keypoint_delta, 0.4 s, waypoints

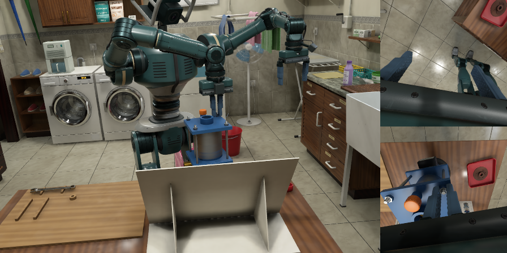R 74 357 1172, 0 100 0, 97 0 26, 12. L 396 295 1357, 0 100 0, -91 0 -41, 110. Base. Camera 1463, -2 33 95, 100 6 0

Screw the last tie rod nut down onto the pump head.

R501502503513500520483500479 L500500500 B500500500
